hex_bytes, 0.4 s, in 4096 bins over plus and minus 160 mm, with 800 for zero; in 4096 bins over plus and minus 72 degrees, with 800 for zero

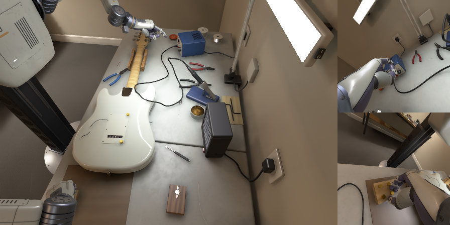R -335 682 145, 0 100 0, -67 0 74, 17, tips 15 31 124, 24 63 125, 6 63 125, -10 40 66, -22 39 59. L -79 578 938, 36 93 9, -90 37 -22, 0, tips 33 -78 94, 29 -110 121, 5 -40 64, -10 -37 59, -22 -37 54. Base. Camera 716, 0 79 61, 100 0 0

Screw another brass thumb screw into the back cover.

800800800800800800E9D80183E8008037CC7FD8007BA800800800800800800800800800800800800800FFF800800800800800800800800800800800800800800800800800800
